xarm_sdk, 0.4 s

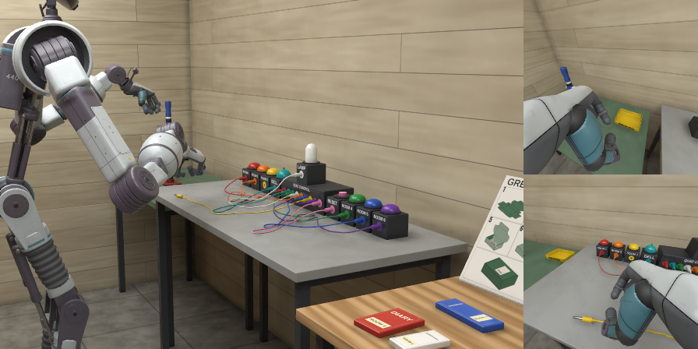R 551 42 96, -2 47 -88, 100 4 0, 10, tips 24 37 133, 26 80 135, 8 54 93. L 595 554 301, 30 -36 -88, -76 -64 0, 10, tips 24 -37 133, 26 -80 135, 9 -54 93. Base. Camera -360 -2345 553, 45 87 -17, 89 -46 -1
right.set_servo_cartesian([551.4, 41.6, 95.7, 179.8, -28.2, 92.3])
right.set_gripper_position(71)
right.move_thumb(24.4, 36.7, 133.1)
right.move_index(26.0, 79.8, 135.3)
right.move_middle(8.0, 54.4, 92.9)
left.set_servo_cartesian([594.6, 554.5, 301.2, -180.0, -27.8, -49.9])
left.set_gripper_position(70)
left.move_thumb(24.2, -36.8, 133.4)
left.move_index(26.0, -79.8, 135.1)
left.move_middle(8.7, -54.2, 92.8)
base.move(0.0, 0.0, 0.0)

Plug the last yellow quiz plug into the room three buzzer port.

right.set_servo_cartesian([550.0, 50.3, 90.9, 180.2, -28.4, 92.2])
right.set_gripper_position(72)
right.move_thumb(24.5, 36.7, 133.1)
right.move_index(25.8, 79.5, 135.2)
right.move_middle(8.0, 54.4, 92.8)
left.set_servo_cartesian([594.6, 554.3, 301.2, -180.0, -27.9, -49.9])
left.move_thumb(24.1, -36.1, 133.4)
left.move_index(25.9, -80.4, 135.4)
left.move_middle(8.0, -54.7, 92.5)
